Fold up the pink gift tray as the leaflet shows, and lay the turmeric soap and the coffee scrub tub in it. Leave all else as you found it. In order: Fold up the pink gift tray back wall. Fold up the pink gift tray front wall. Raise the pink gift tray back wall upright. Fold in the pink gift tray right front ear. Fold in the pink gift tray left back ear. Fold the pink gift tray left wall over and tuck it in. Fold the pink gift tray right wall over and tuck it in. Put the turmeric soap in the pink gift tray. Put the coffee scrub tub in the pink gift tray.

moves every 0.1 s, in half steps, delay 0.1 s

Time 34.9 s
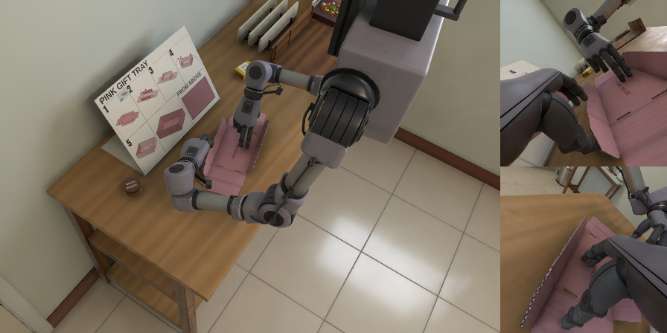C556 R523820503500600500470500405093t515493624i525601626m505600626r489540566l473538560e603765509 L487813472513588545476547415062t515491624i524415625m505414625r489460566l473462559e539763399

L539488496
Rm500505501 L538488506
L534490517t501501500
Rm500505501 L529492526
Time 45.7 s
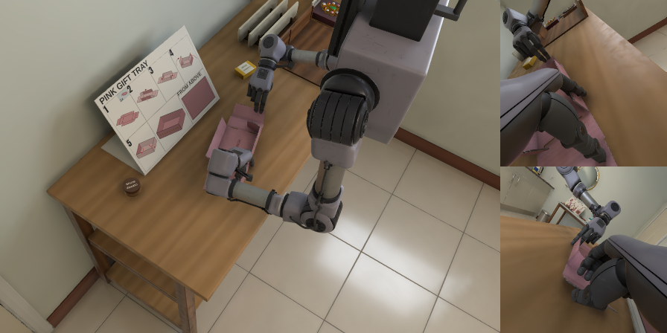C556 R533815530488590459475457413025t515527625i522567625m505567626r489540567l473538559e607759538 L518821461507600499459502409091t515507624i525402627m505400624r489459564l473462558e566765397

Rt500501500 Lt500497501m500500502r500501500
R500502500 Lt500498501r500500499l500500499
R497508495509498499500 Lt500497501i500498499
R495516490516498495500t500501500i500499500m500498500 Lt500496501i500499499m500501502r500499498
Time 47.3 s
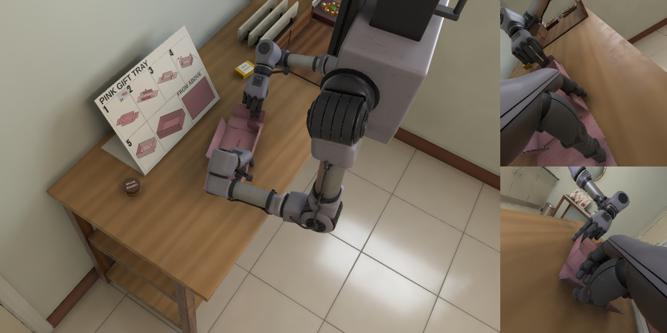C556 R529817523490593466475465410012t515531625i522560625m505558625r489540566l473538560e605761533 L518821461507600499459502409090t515507625i525404627m505400624r489459562l473462557e566765397

Rt504531485i499486494m500486493l500500497
Rt504527486i499488494m500487493r500500497l500500498
R500498500i499488495m500486493r500500497l500500498
R500496500i499487495l500500498
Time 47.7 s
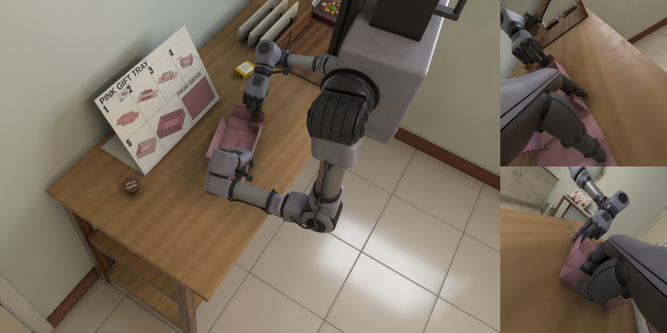C556 R529817523490593466475464410000t515544621i521555623m505555623r489540563l473538557e605761533 L518821461507600499459502409090t515507625i525404627m505400624r489459561l473462555e566765397

R499492497503500499500r500500497l500500498 Lr500500499
R499484496507500498500t504526486i499486494m500485492l500500498
R498472493509500497500 Lt500495501l500499499
R497462484512500495500t505527486m500485492r500501498l500501498
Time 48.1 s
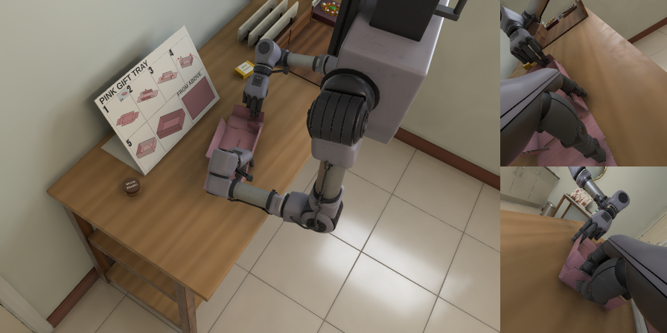C556 R529816523491594468475467409000t515543622i521554624m505554624r489540559l473538554e606761532 L518821461506600500459502409090t515507625i525404627m505400624r489459561l473462555e567765397

R491456474516500495500
R488460465518500495500 Lt500498501m500501502
R486464458521500494500r500501498l500501499 Lt501500500i501495498r500500501l500500501
R485470449521500494500 Lt501501500m500500502l500501501
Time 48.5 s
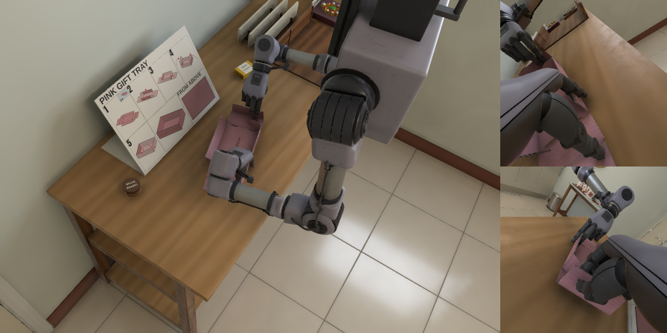C556 R528809519494598480474479406000t515543622i521555624m505554624r488541557l473538552e607762529 L519820461506600502459504409087t514504625i525406628m505400623r489459560l473461554e567764396

R483478446518500495500t504524489i499489496m500488493r500501499 Lr500500502l500501502
R487486462507500498500t502511496i500496499m500496498r500500501
R493488483493500502500t501505498i500501500m500501500r500499501l500499501 Lt501501500i501493498r500500502l500500502
R501478515484500505500t501504498m500502500r500499501 Lt501498500i501495498
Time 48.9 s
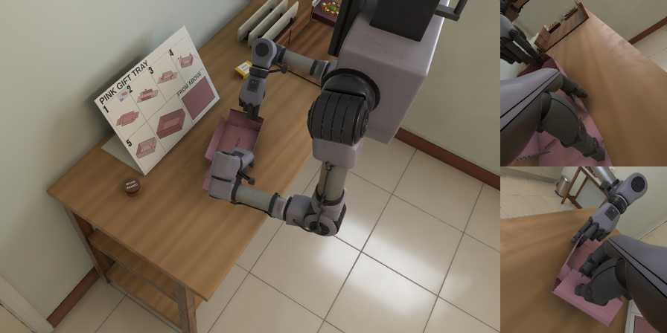C556 R526805511498600493473493404000t514538624i521553624m505552624r488542556l472539552e605764520 L518821460504600503459504409089t514507625i525405628m505401624r489459562l473462556e568764395

R509464543477500507500 Lt499495501i500497499m500500501
R511464573475500507500 Lr500500499l500500499
R512480594475500507500t500499500i500502500m500502500 Lt499497501r500500498l500500498
R514510603479500506500t500492501i501508501m500508501r500499504l500500503 Li500496499m500499502
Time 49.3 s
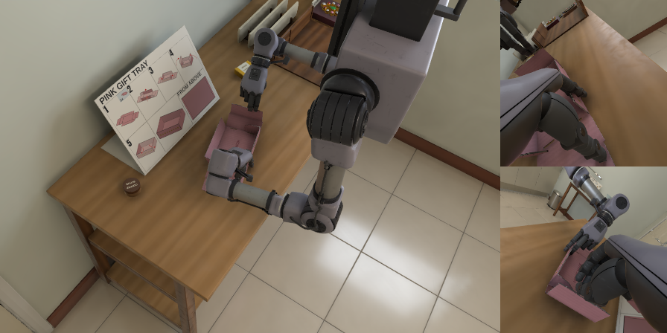C556 R527798517494598479474478406000t515542622i521555624m505554624r488541557l473538553e607761530 L518821461507600499459502409089t516507625i525405627m505401624r489459563l473462557e566765397

R510538593484500503500t500494502i500506501m500505501r500499506l500499505 Lt499498500
R507564563489500503500t500492502i501507501m500506501 Li501495498m500498501r500500501l500500501
R504574528493500502500t500491501i501508501m500507500r500500505l500500504 Lm500499501
R498554493493500502500t501490500i501509500m500508500
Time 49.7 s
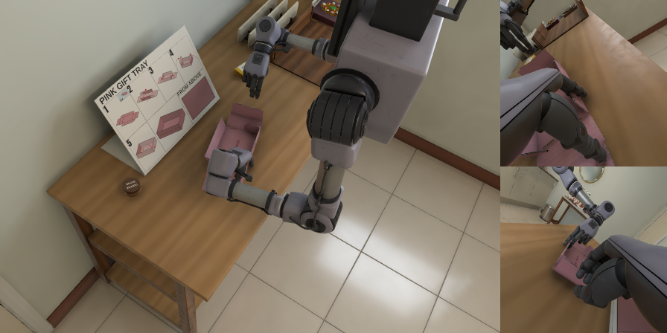C556 R528804535491594466474465410011t514535624i522562625m505560625r489540562l473537557e605757542 L518821461507600499459502409090t516507624i525404627m505401624r489459562l473462556e566765397

R489520467491500503500i500505500l500500502 Lt500498501
R485496453488500505500t500496500i500501500r500500501 Lr500501501l500500501
R486486445484500503500r500500501 Lt500499500
R485486441482500505500 Lm500498501
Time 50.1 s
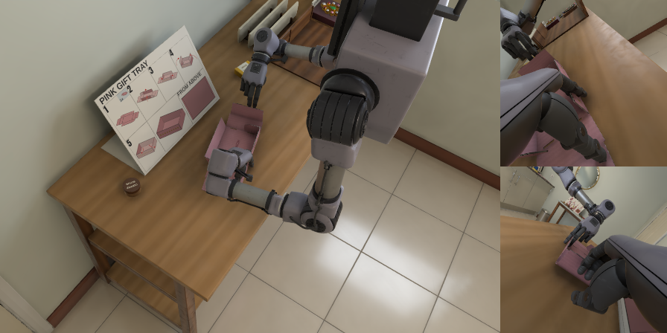C556 R526810530488590459475457413028t515525624i522569625m505568625r489540565l473538559e602759538 L518821461507600499459502409090t516507625i525404627m505401624r489459563l473462557e566765397

R484492438479500506500 Lr500500501
R485500441482500505500
R487508448487500502500 Ll500500501
R488516452493500502500 Lr500500501
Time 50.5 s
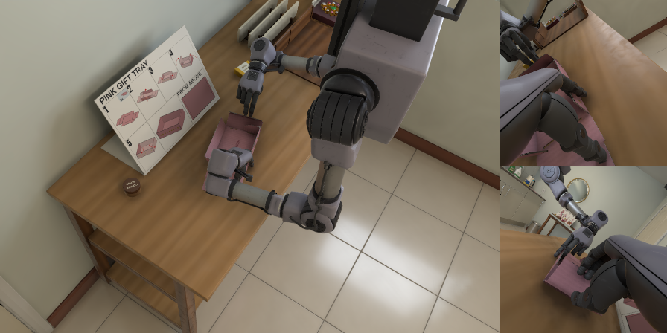C556 R523808517485584447477445420028t515525624i522568625m505568625r489540566l473537560e599761531 L518821461507600499459502409090t516508624i525404627m505401624r489460564l473462558e566765397

R488520458499500502500i500501500
R492530458509500497500
R497540457519500493500t498496502i500499500m500499500
R503542470528500492500t498489505i500497500m500497500
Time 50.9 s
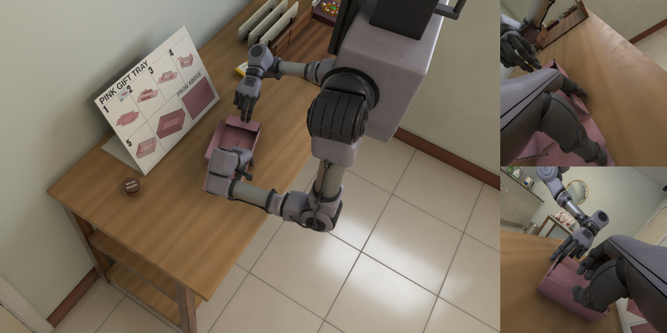C556 R520809511485584448477446419015t517538620i522569625m505568625r489540566l473537560e598763526 L518821462507600500459503409090t516509624i525405627m505404624r489460565l473462558e566764397

R511538485535500490500t498483507i500498500m500498500 Lm500497502
R513540485537500489500t499491506i499494499m500493498r500500498l500500498
R514542488538500487500t499495504i499490497m500490496r500500497l500500497
R516540488538502487500t500500503i499486496m500487495
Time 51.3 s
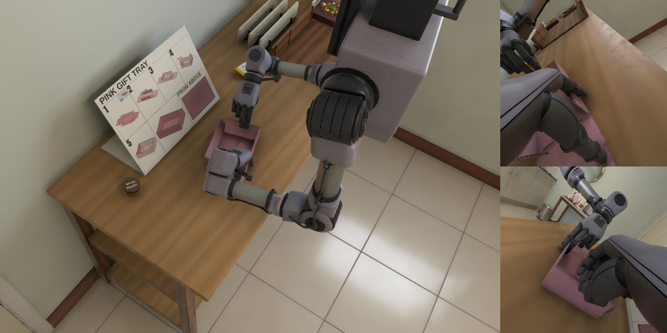C556 R520812509490594468475467409000t517552613i522566625m505565625r489540566l473537559e600764522 L518821461507600499459502409090t516508624i525404627m505403624r489460565l473462558e566764397

R516534488536502486500i499488496m500489496r500500497l500500498
R513524500526498477500t500495506i499486496m500492498r500500497l500500498
R509522505509496465500t500496504i499484495m500492498l500500498
R506522508498496460500t501498503i499483495m500491497r500500497l500500498
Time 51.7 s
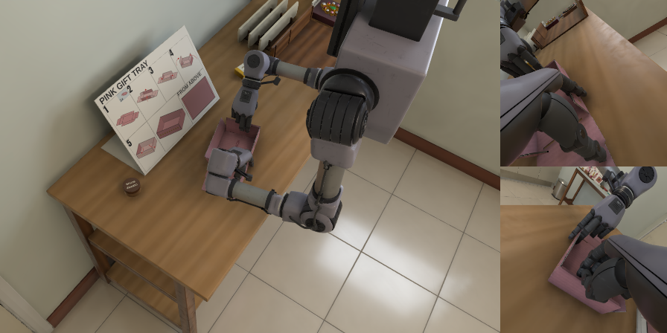C556 R521815507500600490473491404000t517560611i522563625m505556621r489540562l473538556e599765516 L518821461507600499459502409090t516507624i525403627m505401624r489460565l473462558e566765398

R507522511496498461500t500500502i499482494l500501498
R507526511501500471500t500501501m500491496r500501497l500501498
R509532511510500482500t500502500i498481493m500490496l500501498
R512534510514500488500t500501500r500501498l500501498
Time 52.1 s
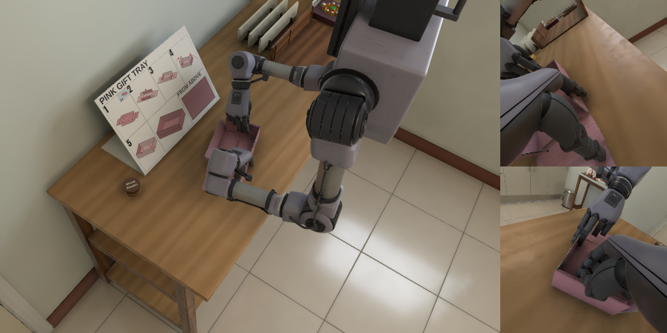C556 R521816506524596488473494404000t518561613i522564626m505555622r489540559l473538553e588763518 L518821461507600499459502409090t516506624i525403627m505401624r489460565l473462558e566765398

R513538511518502491500t499500500i499482493m500491496r500501498
R513542511517502493500t499499501m500491496l500501499
R515546511514502494500
R515550511511500493500
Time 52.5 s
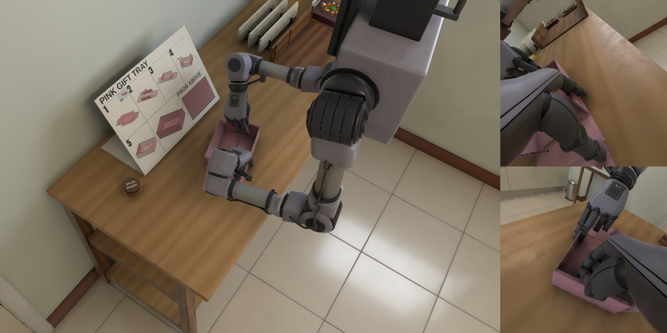C556 R520816506528596496473504404000t519560612i522563625m505557622r488542556l472539551e586763515 L518821461507600499459502409090t515507624i525403627m505401624r489460565l473462558e566764397

R515552511511500493500t499502500i498481493m500488495r500501500l500501499
R504500501500500500500t498497502i499484494m500490496l500501500 L504500501500500500500
Rt497491506i499486496m500493498
Rt498489506i499490497m500502502r500500502l500499501 L505502504
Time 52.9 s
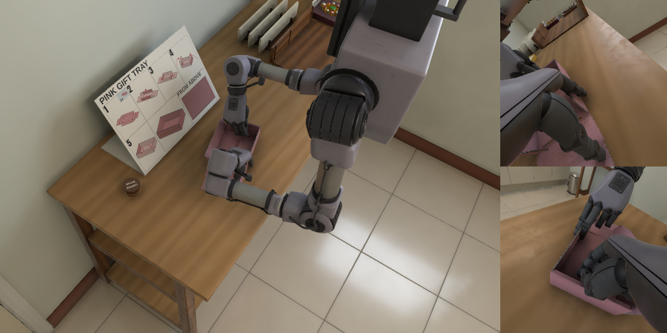C556 R520817505529596500474508404000t518560613i522563625m505551620r488543556l472540551e586764514 L518821461506600499459502409090t515506624i525403627m505399625r489460565l473462558e566765397

Rt498486507i499494498m500506503r500499503l500499502
Rt498483508i500497499m500508504r500499503l500499503
Rt498484507r500499503l500499503
R501504503r500499503l500499503
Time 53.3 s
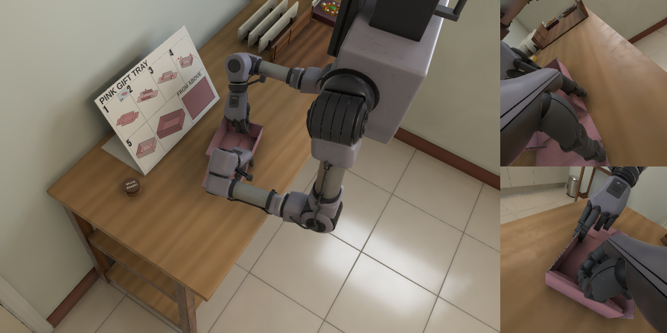C556 R520816506528596498474506404000t518552617i522560625m505555623r488542558l472539553e586763514 L518821461507600499459502409091t515506624i525404627m505397625r489460565l473462559e566765397

Rt498494503i500496500m500498500
Rt498498501i500496499m500497499
Rt499500500i500496499m500496499
Rt499502500i500495499m500496499l500500499 Lr500500499
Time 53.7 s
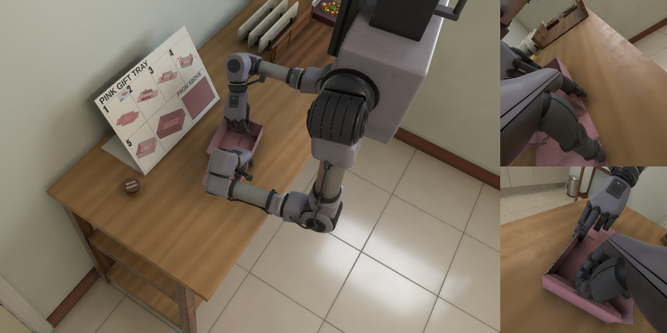C556 R520816506528596498474506404000t517545621i521557625m505556624r489541561l473539556e586763514 L518821461507600499459502409091t515506624i525404627m505397625r489460565l473462559e566765397

R501498503t499502499i500495499r500500499
R501484503t499503499m500497499r500500498l500500498
R501464503t498490503i500501500m500504502r500499505l500499504
R502446501
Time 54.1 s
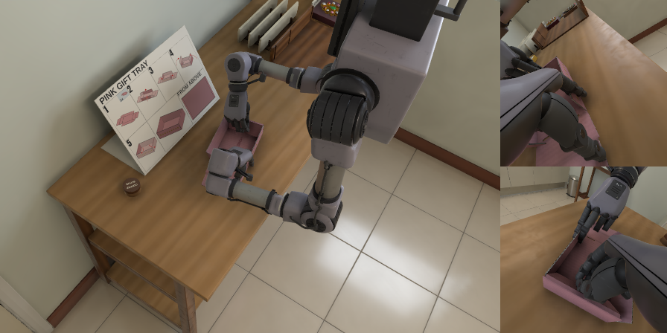C556 R520814506528596498474506404000t516546621i521556625m505553623r488541561l473539555e586763514 L518821461507600499459502409091t515506624i525404627m505397625r489460564l473462559e566765397

R505430510497502503500t499489503i500504501m500507502l500499505
R512420527493504510500m500505501l500500502
R524430552490504518500t500496500i500503500m500504500
R531456573486506525500t500495500i500504500m500504500
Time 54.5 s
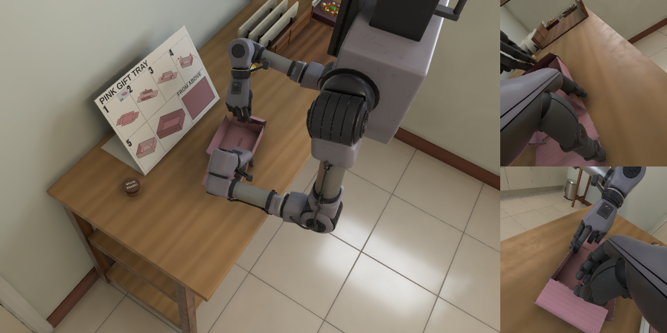C556 R521800509525597496472503404009t515535624i522559625m505559625r489540566l473537560e588763518 L518821461507600499459502409091t515506624i525404627m505398625r489460564l473462559e566765397

R535486582480508529500t500497500i500502500m500502500 Lr500500501
R537512583478508531500t500495500i500505500m500504500
R532540571478508529500t500498500i500502500m500502500
R525570560477508526500t500495500i501505500m500505500
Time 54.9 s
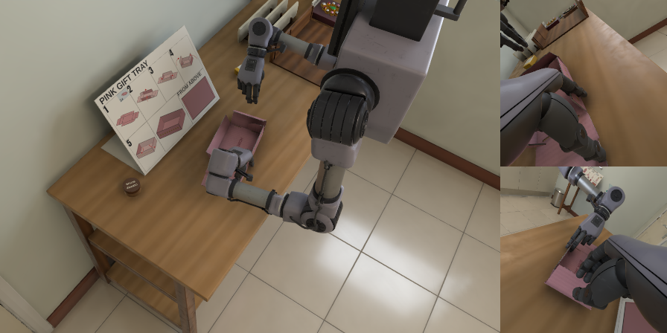C556 R527795524505598483469485406017t515531624i522563625m505563625r489540566l473538560e604760535 L518821461507600500459502409091t515507624i525404627m505398625r489460565l473462559e566765397

R518586543479506521500t500495500i500505500m500505500
R511588525483504514500t500496500m500504500
R505566510489502507500i500502500
R501532503
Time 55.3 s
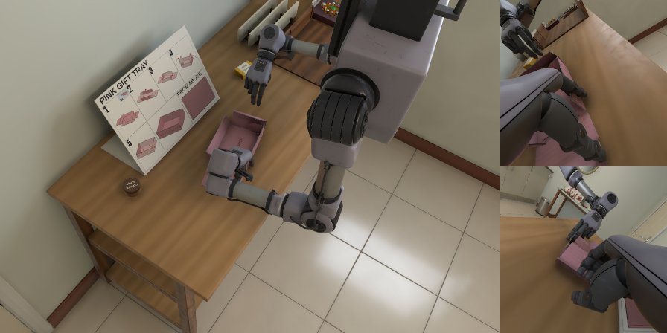C556 R531810533489594468468466411028t515526624i522568625m505568625r489540566l473538560e609758539 L518821461507600500459502409091t515507624i525404627m505398625r489460565l473462559e566765397

hold
hold
R500500500500500500500
hold
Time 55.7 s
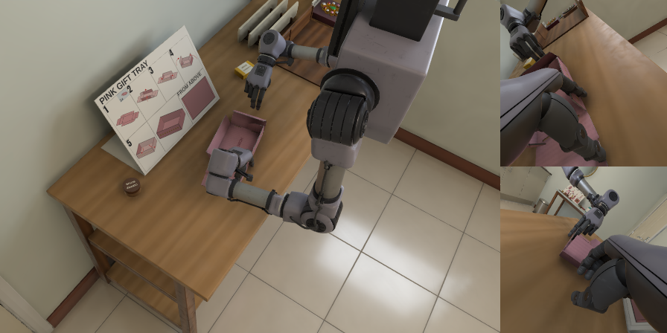C556 R531814533488593466468464412028t515525624i522569625m505569625r489540566l473538560e608758539 L518821461507600500459502409091t515507624i525404627m505398625r489460565l473462559e566765397

hold
R498512480t500497500i500503500m500503500
R496522461500502500500t500498500i500502500m500502500
R490518451491502503500t500495500i500504500m500504500
R487504456481502507500
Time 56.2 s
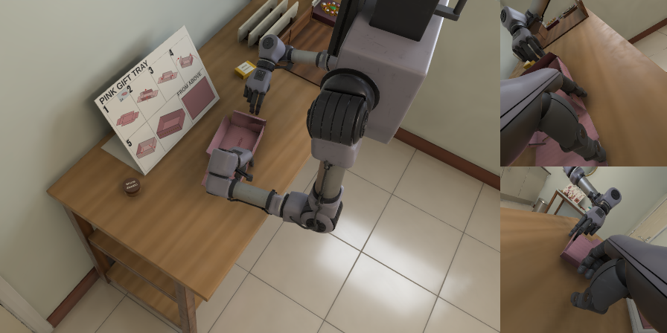C556 R530817528488593466468464413032t515523624i523571625m505571625r489540566l473538560e608760536 L518821461507600500459502409091t515507624i525404627m505398625r489460565l473462559e566765397

R483494461476500509500
R484492459472500510500m500503501
R488486465472500510500m500503501
R491482474478500510500
